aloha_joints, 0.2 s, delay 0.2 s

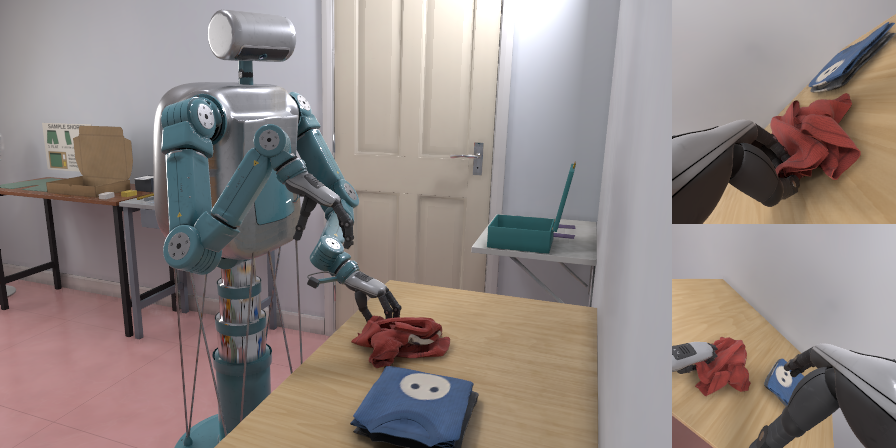R joints 20 26 -2 142 26 -114 24, 395 -262 270, 0 0 -100, 100 0 0, 96, tips 15 -12 123, 21 106 124, 4 106 125. L joints 40 -4 -86 68 -23 -65 89, 468 -98 24, 34 -5 -94, -93 13 -34, 18, tips 16 -34 122, 21 -65 124, 5 -69 124. Torso joints 360. Base. Camera 901 -1299 580, -40 88 -24, 91 42 0
[0.702, -0.062, -1.499, 1.185, -0.408, -1.129, 1.554, 0.18, 0.016, -0.034, 0.122, 0.021, -0.065, 0.124, 0.005, -0.069, 0.124, 0.342, 0.460, -0.039, 2.480, 0.448, -1.992, 0.419, 1.00, 0.015, -0.012, 0.123, 0.021, 0.106, 0.124, 0.004, 0.106, 0.125, 0.360, 0.000, 0.000, 0.000]

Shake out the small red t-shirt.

[0.702, -0.067, -1.500, 1.172, -0.409, -1.122, 1.557, 0.07, 0.017, -0.043, 0.121, 0.021, -0.057, 0.123, 0.005, -0.063, 0.124, 0.342, 0.460, -0.039, 2.479, 0.448, -1.992, 0.418, 1.00, 0.015, -0.012, 0.123, 0.021, 0.106, 0.124, 0.004, 0.106, 0.125, 0.360, 0.000, 0.000, 0.000]
